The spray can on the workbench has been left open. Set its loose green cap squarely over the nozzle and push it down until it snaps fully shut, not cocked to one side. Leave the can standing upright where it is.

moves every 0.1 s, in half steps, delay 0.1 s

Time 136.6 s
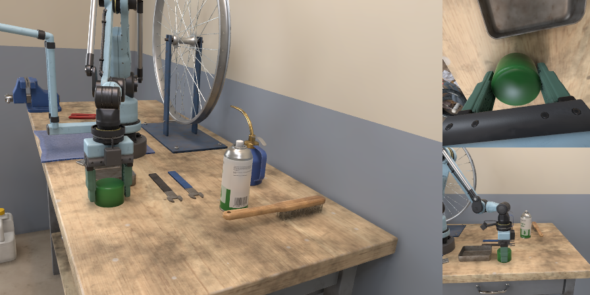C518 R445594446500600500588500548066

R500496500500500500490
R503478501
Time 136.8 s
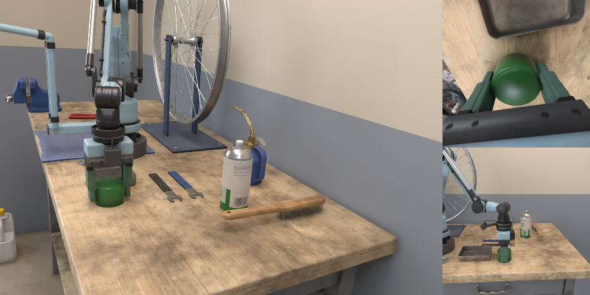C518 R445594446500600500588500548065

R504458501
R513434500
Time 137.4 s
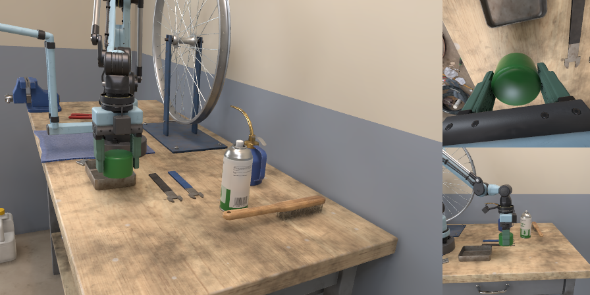C518 R453572447500600500588500548065

R577430502
R583434502
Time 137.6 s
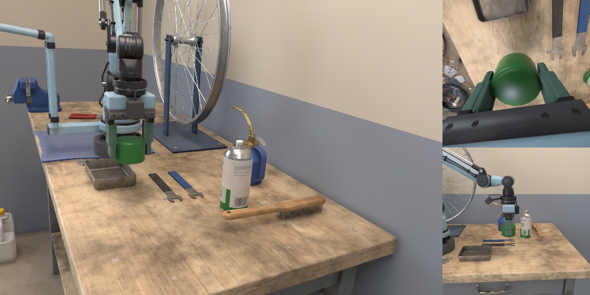C518 R460565447500600500588500548065

R585438501
R589444502
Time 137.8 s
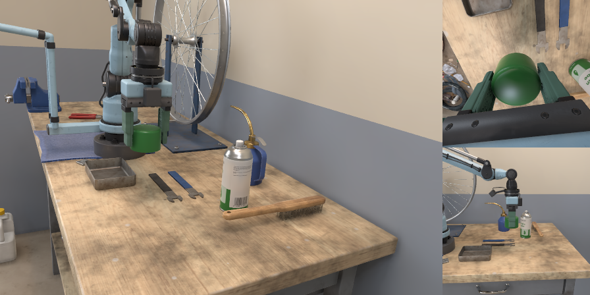C518 R467560447500600500588500548065

R594450503
R597462501
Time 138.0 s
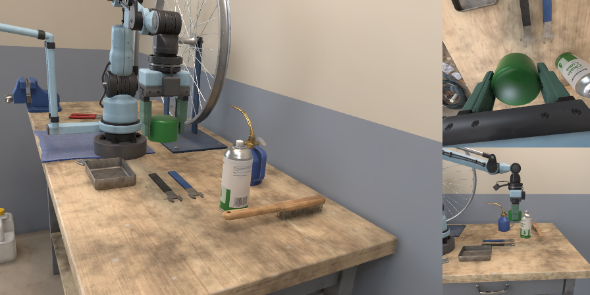C518 R476554447500600500588500548065

R600474503
R602488504
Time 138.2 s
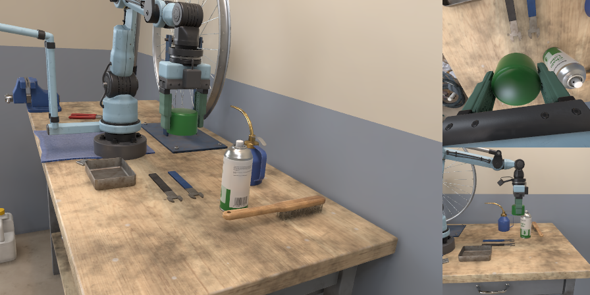C518 R489550448500600500588500548065

R602498502
R595506502
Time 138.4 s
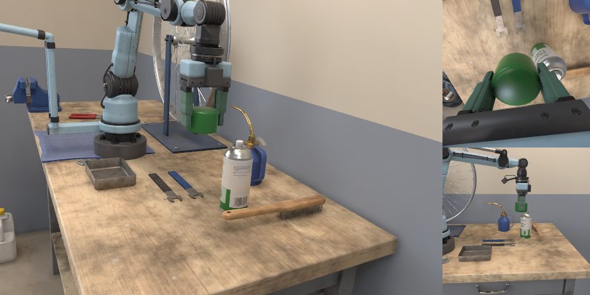C518 R500549448500600500588500548065

R583508502
R564508502
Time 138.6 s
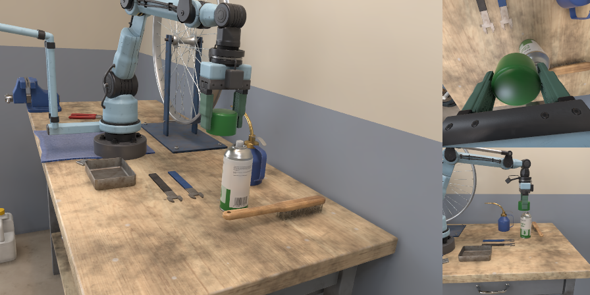C518 R509550448500600500588500548065

R545506502
R523502501
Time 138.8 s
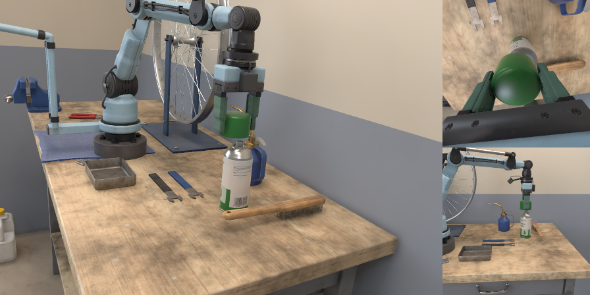C518 R514551448500600500588500548065

hold
hold
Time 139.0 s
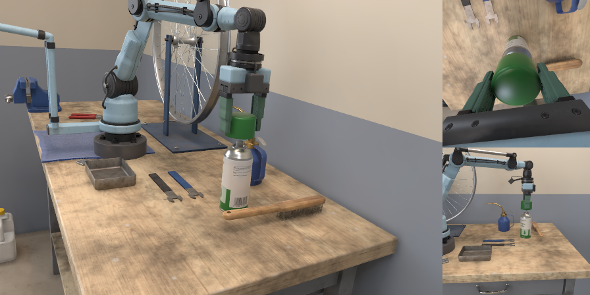C518 R515551448500600500588500548065

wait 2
R500516500
R500532500
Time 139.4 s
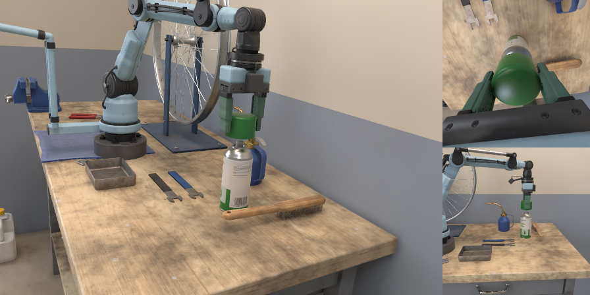C518 R515551448500600500588500548065

R500538500
R500536500
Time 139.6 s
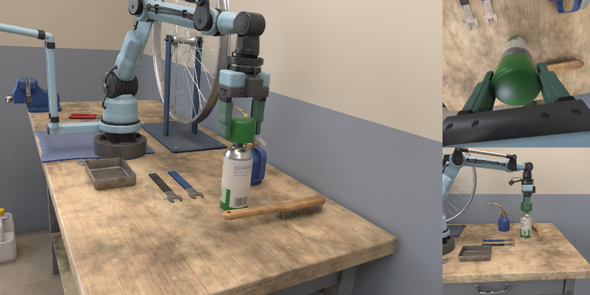C518 R515554448500600500588500548065

R500530500
R500522500
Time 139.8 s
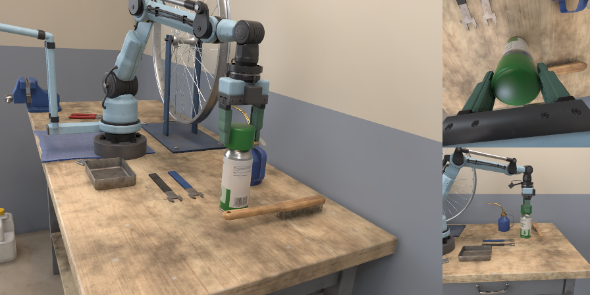C518 R515558448500600500588500548065

R500516500
R500512500
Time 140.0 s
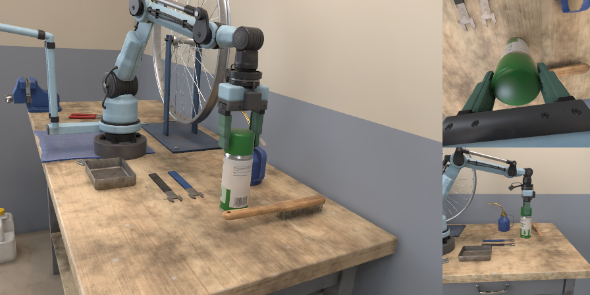C518 R515560448500600500588500548065

R500512500
R500514500
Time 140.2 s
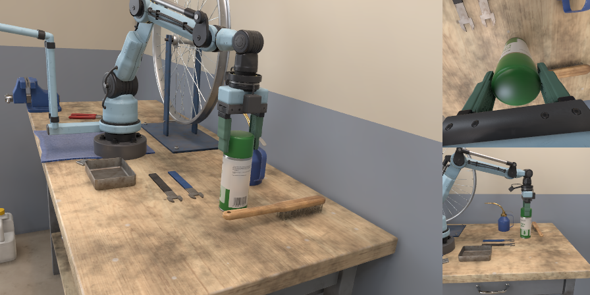C518 R515561448500600500588500548065

R500518500
R502520499
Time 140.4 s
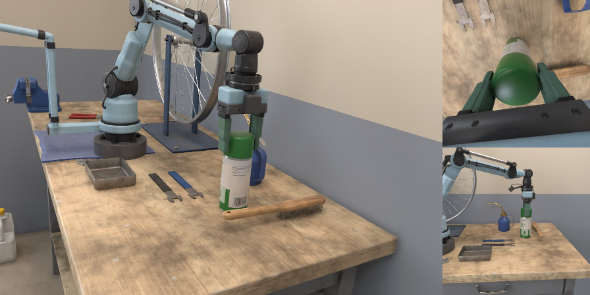C518 R515561448500600500588500548065

R502522499
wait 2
R502510499
R502500499
R502498499
hold
R500496500
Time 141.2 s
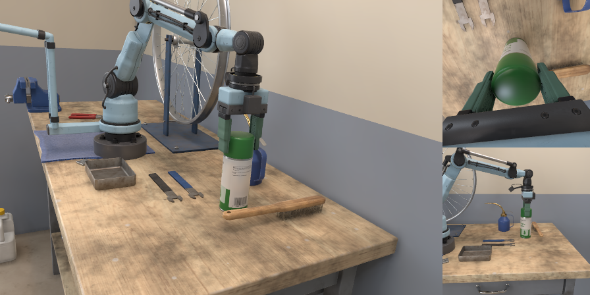C518 R515561448500600500588500548065

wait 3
R500498500500500500529
R500500500
hold
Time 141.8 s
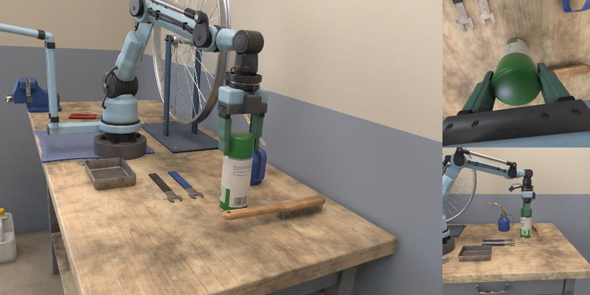C518 R515561448500600500588500548065

hold
hold
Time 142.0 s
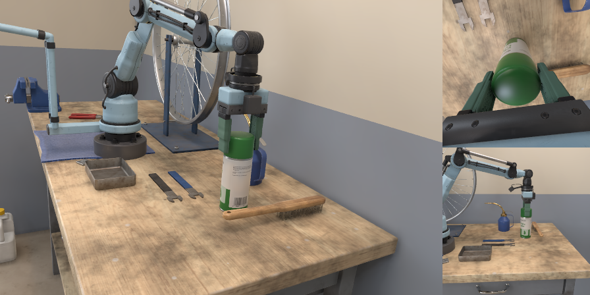C518 R515561448500600500588500548069

hold
hold
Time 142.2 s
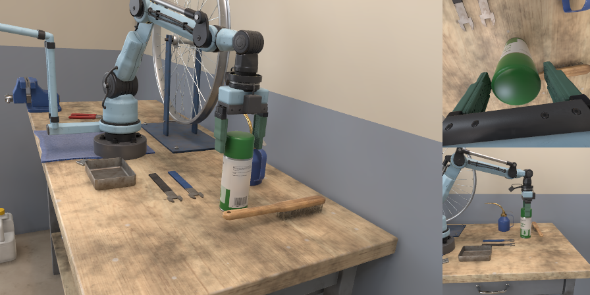C518 R515561448500600500588500548091

hold
R500490500
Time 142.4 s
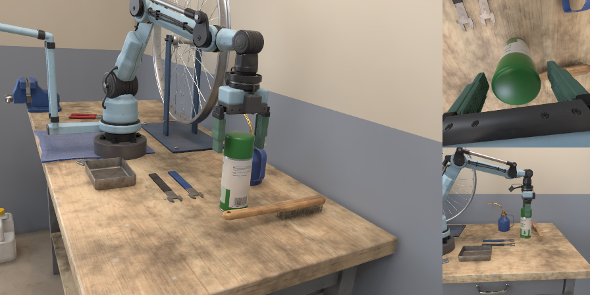C518 R515561448500600500588500548094

R500474500
R500456500
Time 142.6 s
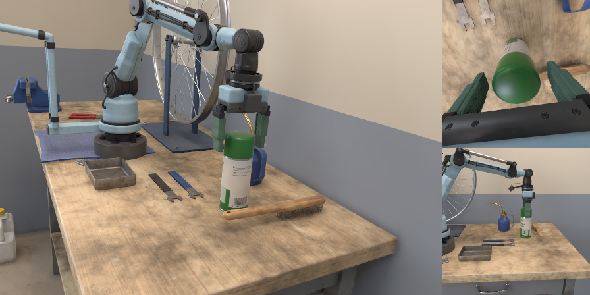C518 R515560448500600500588500548094

R500442500
R500434500
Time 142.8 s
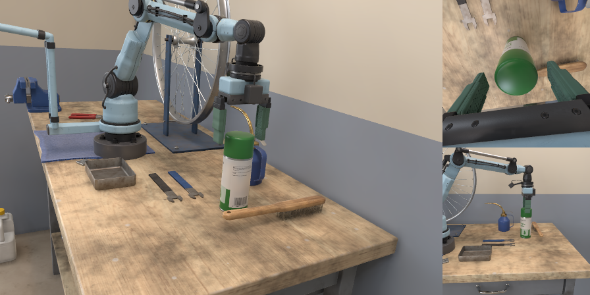C518 R515553448500600500588500548094

R500430500
R500434500
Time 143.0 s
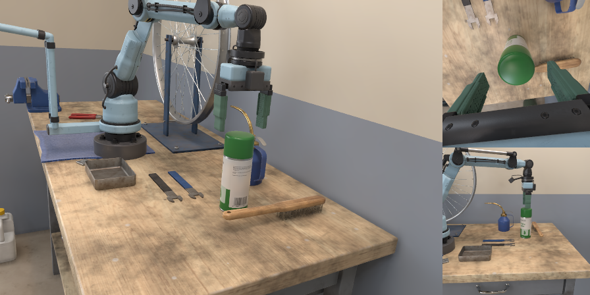C518 R515546448500600500588500548094

R500446500
R500466500
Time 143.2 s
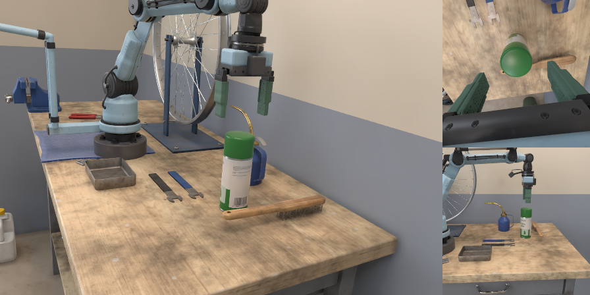C518 R515541448500600500588500548094

hold
hold
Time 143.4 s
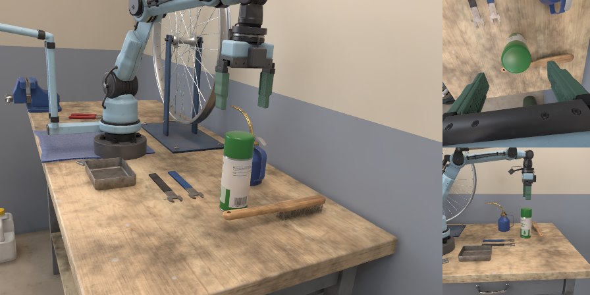C518 R515538448500600500588500548094

hold
R500500500
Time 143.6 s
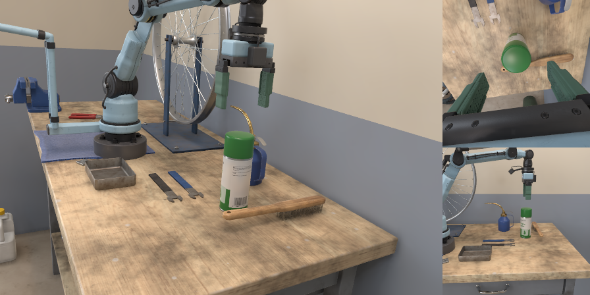C518 R515538448500600500588500548094

hold
hold
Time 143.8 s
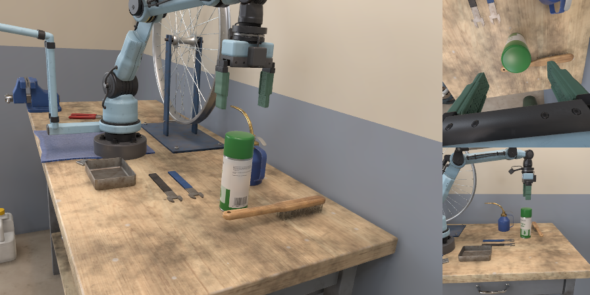C518 R515538448500600500588500548094

hold
hold
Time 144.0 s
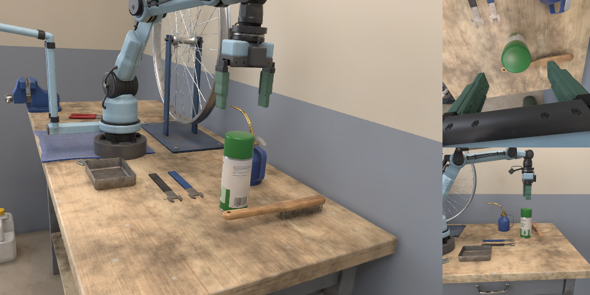C518 R515538448500600500588500548094

hold
hold
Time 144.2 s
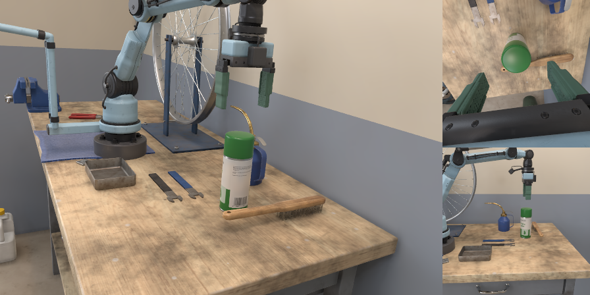C518 R515538448500600500588500548094

done
